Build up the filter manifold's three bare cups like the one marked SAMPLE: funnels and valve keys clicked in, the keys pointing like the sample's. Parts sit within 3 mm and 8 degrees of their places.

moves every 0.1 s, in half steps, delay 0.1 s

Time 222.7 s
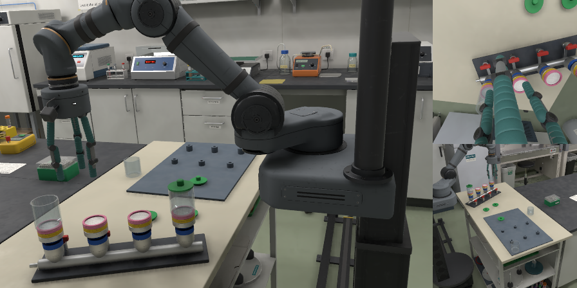C518 R413585487500600501580500560069e470499474

B500437499
B500435500
B500435500
B499440500
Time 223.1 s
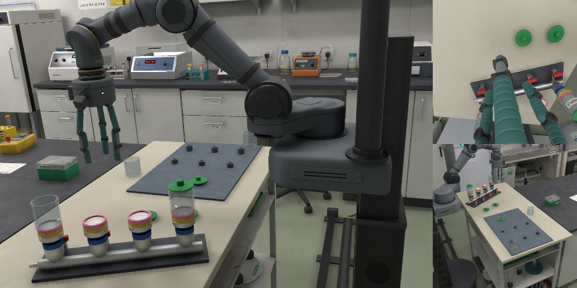C518 R422585513500600500580500560069e478499499

B499445500
B500453500
B500463499
B500474499
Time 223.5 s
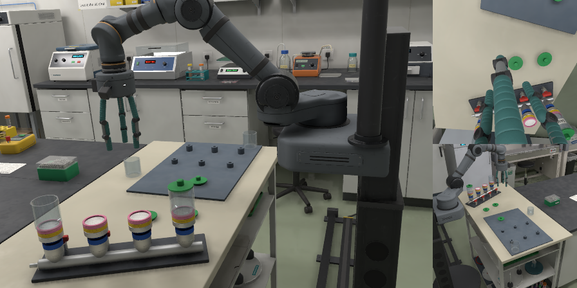C518 R429585535500600500580500560069e486499522

B500487500
hold
hold
hold
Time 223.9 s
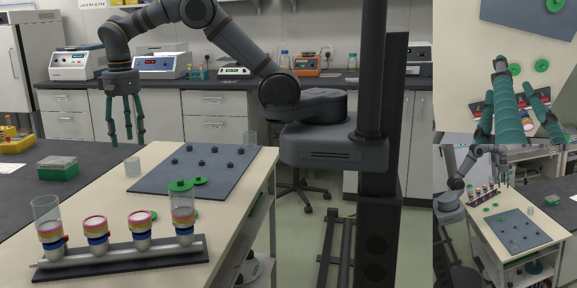C518 R431585539500600500580500560069e488499529

hold
hold
hold
hold
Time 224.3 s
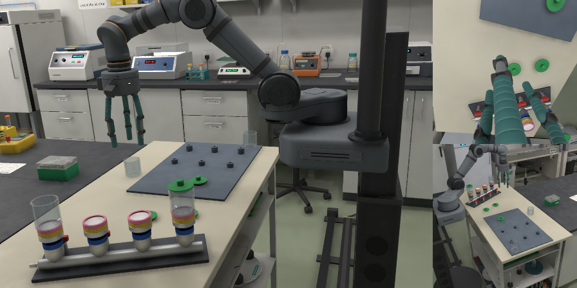C518 R431585539500600500580500560069e488499529

R505490507
R512480516500500500505
R530482539
R548492561
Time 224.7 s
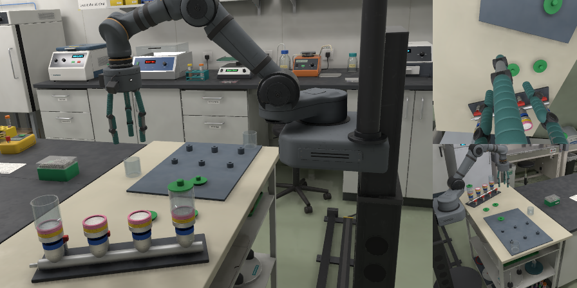C518 R433583542500600500580500560073e489498529

R561500580500500500497
R565506584
R567512585
R565516584
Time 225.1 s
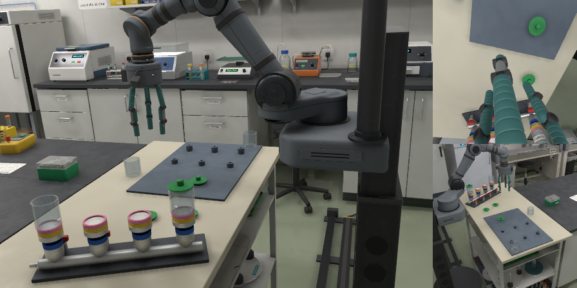C518 R446583558499600500580501560071e498492536

R565518586
R565518584
R567518585
R565518584501502498500
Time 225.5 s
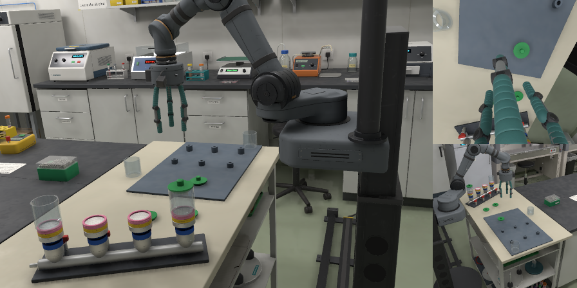C518 R460587576499600500580501560071e504489544

R567520585
R565520584
R565522584
R565522584e515512550
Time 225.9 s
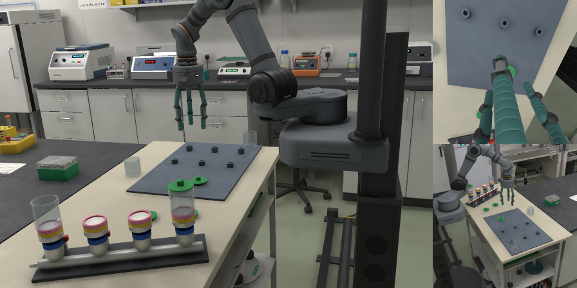C518 R475591594499600500580501560071e509489554

R565522584
R565520584
R567522585
R567522585
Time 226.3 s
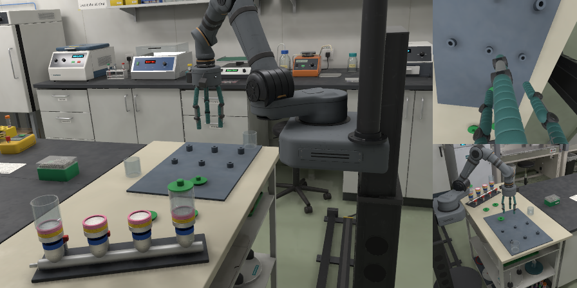C518 R489596612500600499580501560071e512491566

R567522585
R564522582
R564524582
R565524584
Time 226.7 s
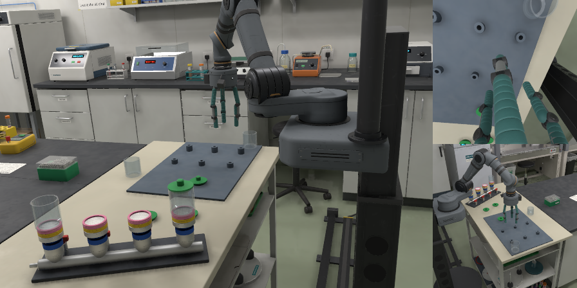C518 R504601630500600499580501560071e517494581

R567526585
R564526582
R560526577
R556528570
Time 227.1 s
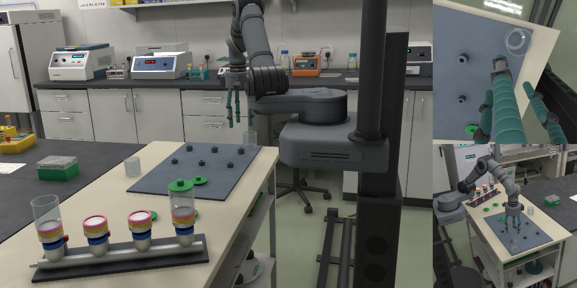C518 R518607647500600499580501560071e523500597

R545530555
R531530540
R516526522e507526517
R505520507
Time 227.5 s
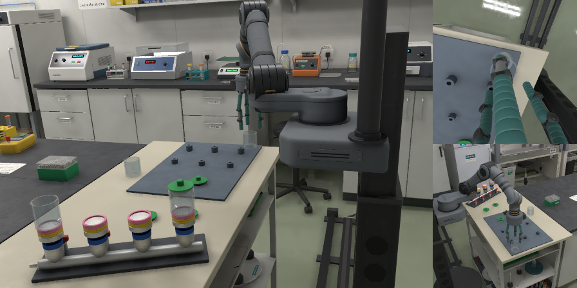C518 R527613658500600499580501560071e529506609

R500510500
hold
hold
hold
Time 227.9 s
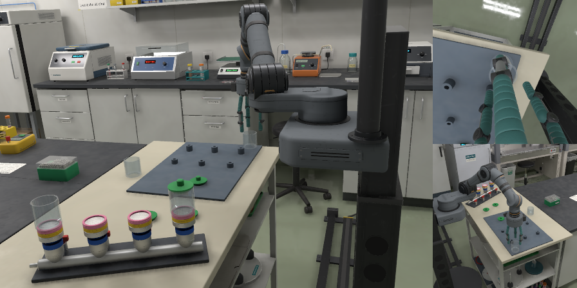C518 R527615659500600500580500560071e529509609

R496510499
R494522500
R496538502
R497550500
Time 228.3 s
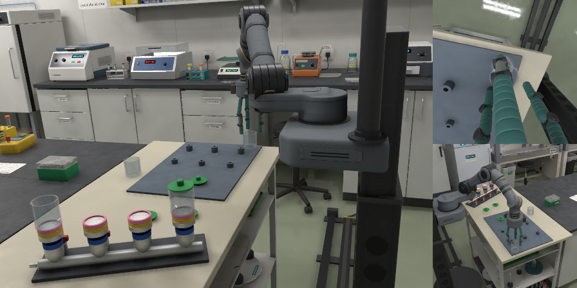C518 R526618659500600500580500560071e528510610

R500548500
R500538500
R499524502
R500514500
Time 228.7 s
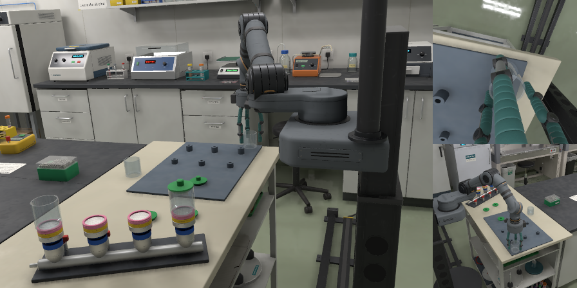C518 R526628659500600499580501560071e528516613

R502506501
hold
R500500500
R498500499501500498477
hold
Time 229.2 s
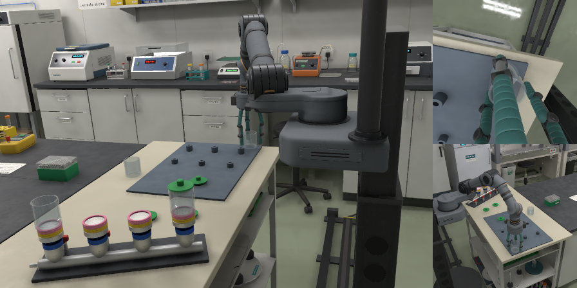C518 R526629659500600500580500560071e528517614

R500500500
hold
hold
hold
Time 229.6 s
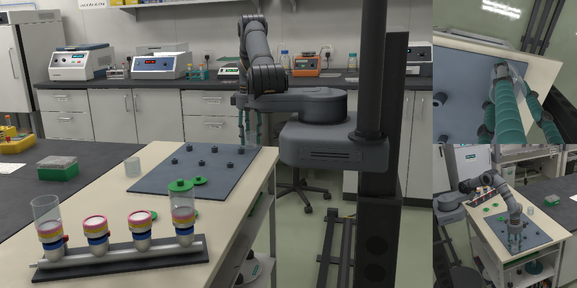C518 R526629659500600500580500560055e528517613

hold
R500502500500500500492
hold
hold
hold
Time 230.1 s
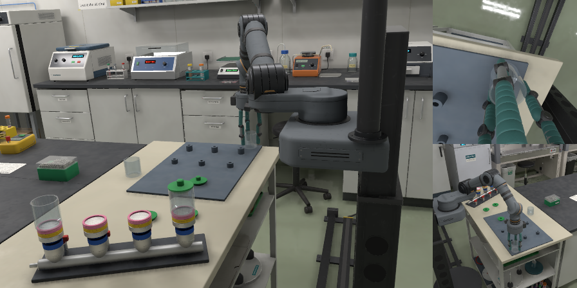C518 R526629659500600500580499560054e528517613

hold
R500490500
R500476497
R495460488
R491452476
R490462475
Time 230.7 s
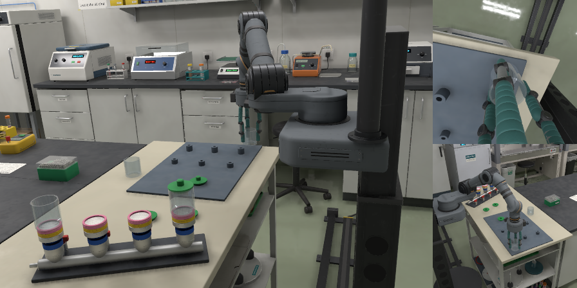C518 R526624658500600500580499560054e528513611

R492478479
R496492489
R498498496
hold
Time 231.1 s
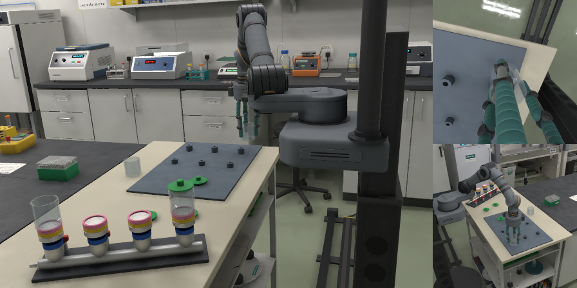C518 R524619653501600500580499560054e527509606

hold
R497488492
R492478479
R481470449
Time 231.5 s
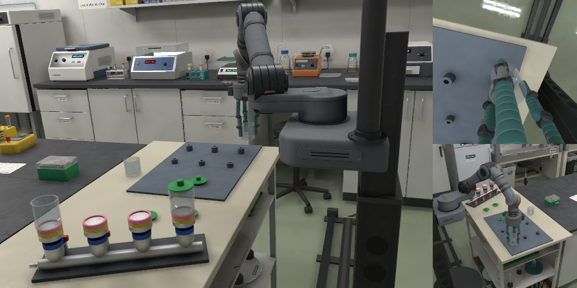C518 R523617652500600500580499560054e526508605

R472470422
R464472405
R459474398497500500500
R459476395
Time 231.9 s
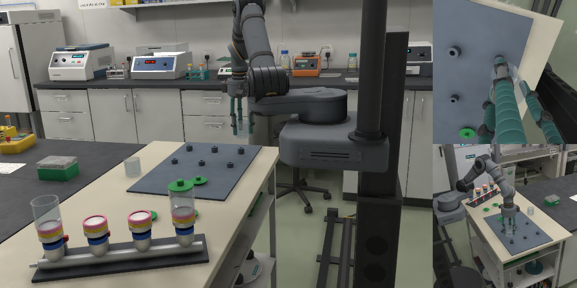C518 R517611635500600501580499560054e523500592

R459478395
R460478394
R459478395
R459478395
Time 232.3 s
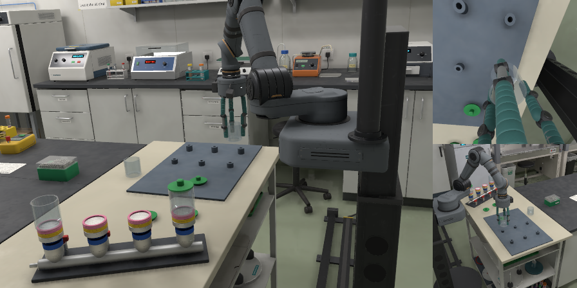C518 R508606613500600501580500560054e520492573

R457480394
R459480395
R459480395
R459480395e506490417
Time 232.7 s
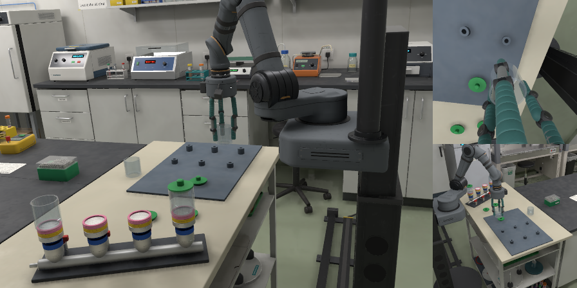C518 R499601590500600501580499560054e519487554

R459482392
R459480392
R459480395
R459482395
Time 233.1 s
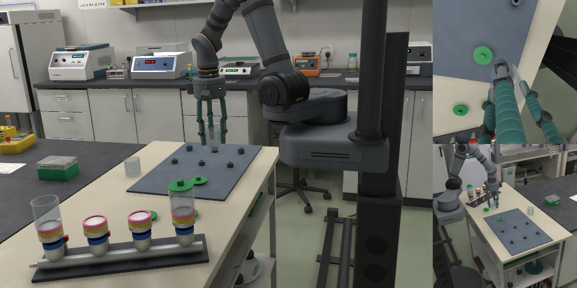C518 R488596565501600501580499560054e521484533

R459482395
R459482395
R459482395
R459484395
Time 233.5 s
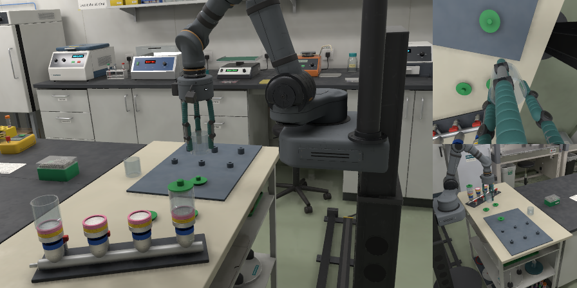C518 R481593545501600501580499560054e522483524

R459484395496500502500
R459484395
R457484394
R457486394
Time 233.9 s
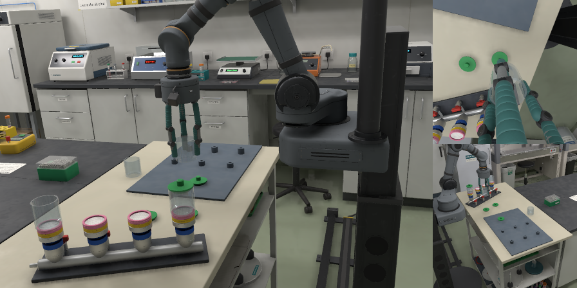C518 R472589523500600501580499560054e521484515

R459486392
R459488395
R459490395
R457492394
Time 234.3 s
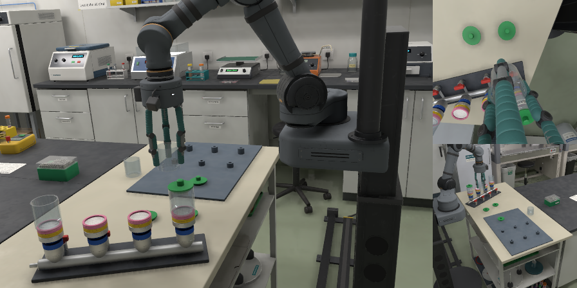C518 R462587500500600501580499560054e516487506

R458496397
R459502401e464538450
R463508409
R468520424
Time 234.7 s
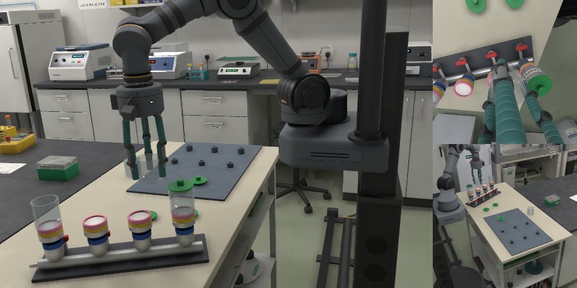C518 R454586477501600501580499560054e508494495

R475532444
R484538467
R491538486
R497530497
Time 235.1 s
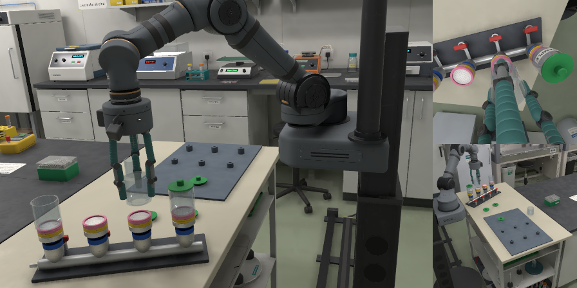C518 R449593466500600501580500560054e502501488

R499518502
R499508504500500500500
hold
R499500502
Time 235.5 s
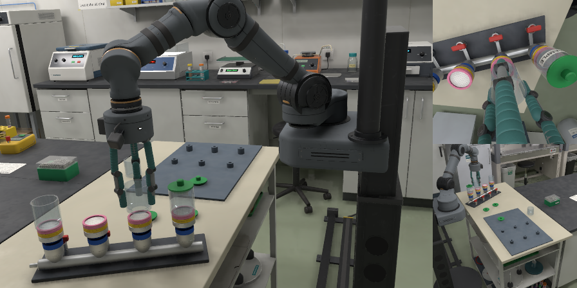C518 R449596467500600500580500560054e501503487

hold
hold
R497506503
R496510505
R497516503
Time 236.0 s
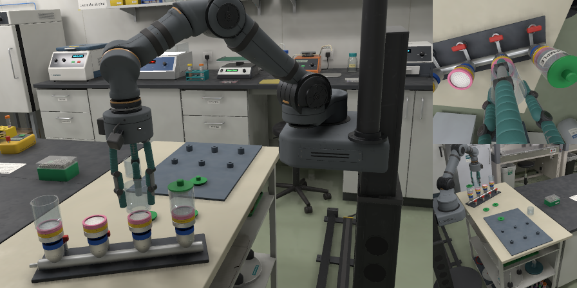C518 R449597467500600500580500560054e501503487

R499518502
R500516500
R500512500
R500510500
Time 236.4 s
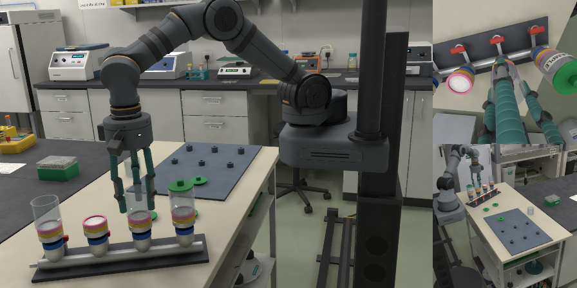C518 R448600467500600500580500560054e499504487

R500508500
hold
hold
R498500499
R500496500
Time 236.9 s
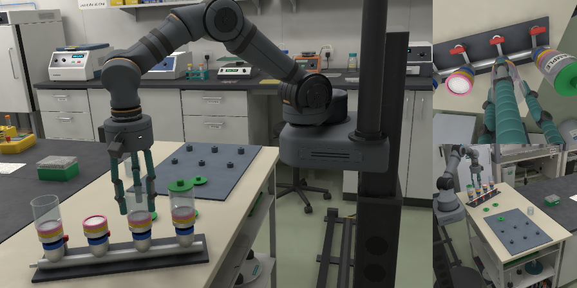C518 R448601467500600500580500560054e499505487

R500496500
R500496500
hold
hold
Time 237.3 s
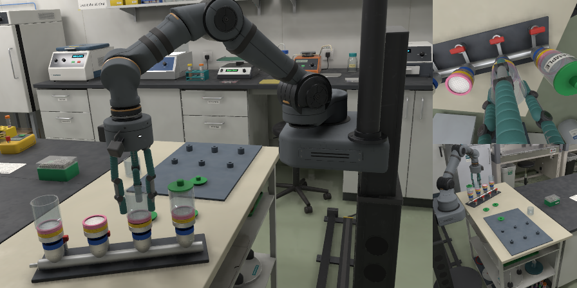C518 R448601467500600500580500560054e500504487

R499504502
R499506502500500500515
R499504502500500500514
hold
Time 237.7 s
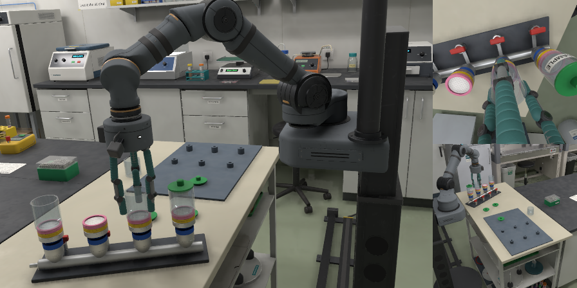C518 R448601467500600500580500560055e499505487

hold
hold
hold
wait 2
R500486500
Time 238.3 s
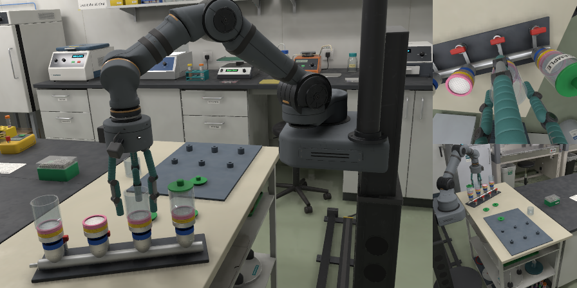C518 R448601467500600500580500560069e499505487

R500468500
R502446501
R502432504
R496440520
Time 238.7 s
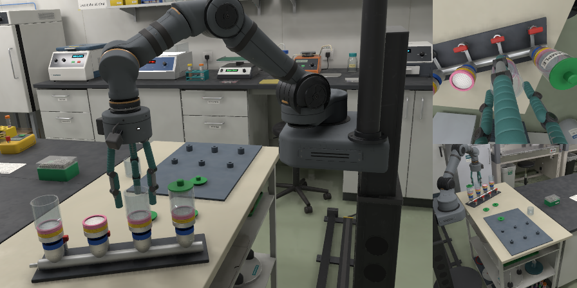C518 R448595467500600500580500560069e501502488

R489460543500500500505
R481484574
R475500598
R472508608
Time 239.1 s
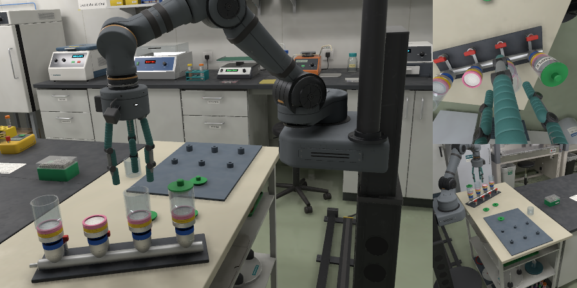C518 R446586476499600500580501560073e501498494

R473514610501500498497
R473518610
R475520608e476510551
R473520607500500500500
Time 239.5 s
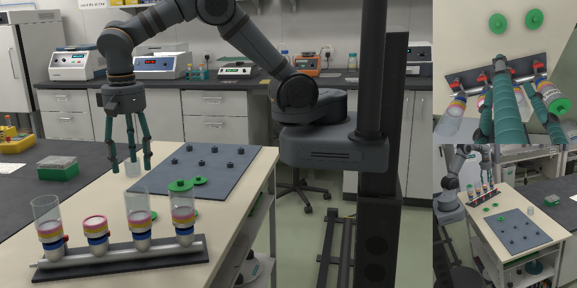C518 R441588500500600500580500560070e497497506

R473520607
R475522608
R475522608
R473522607
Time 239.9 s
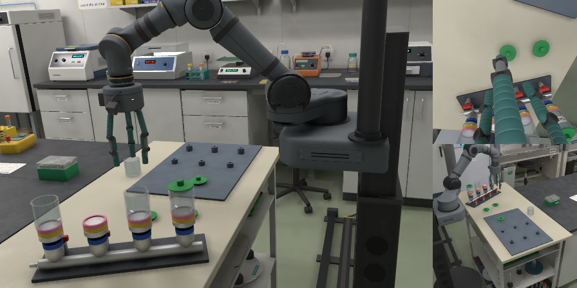C518 R435593523500600500580500560071e491499519

R473522604
R474522605
R473524610
R473524607
